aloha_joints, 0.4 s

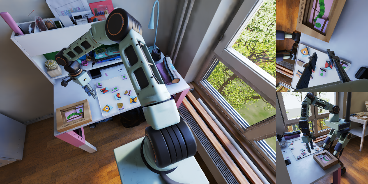R joints 4 62 48 84 -47 67 -68, 501 222 80, -15 -11 -98, 81 56 -19, 43. Torso joints 284. Base. Head -22 55. Camera -13 108 728, 53 -21 -82, -37 -93 0
[0.063, 1.084, 0.846, 1.474, -0.827, 1.177, -1.191, 0.31, 0.284, 0.000, 0.000, 0.000, -0.383, 0.960]

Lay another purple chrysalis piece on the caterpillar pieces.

[0.203, 1.022, 0.748, 1.501, -0.693, 1.045, -0.816, 0.31, 0.284, 0.000, 0.000, 0.000, -0.384, 0.960]
